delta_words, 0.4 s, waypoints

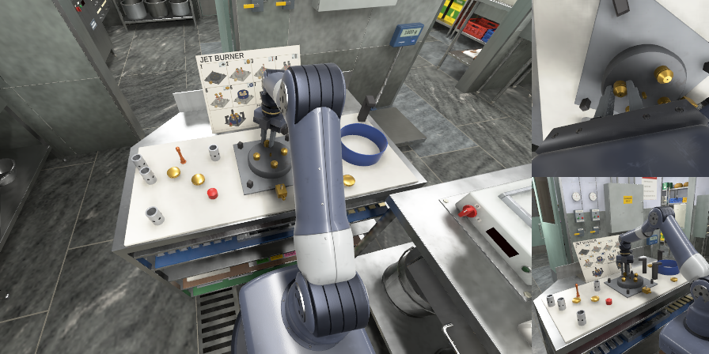R 6 574 614, -9 99 -13, 83 1 -55, 24. Base. Head -14 52. Camera 647, 0 79 61, 100 0 0

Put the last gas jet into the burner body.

R right 0 tipaway 0 open 14 B500500500
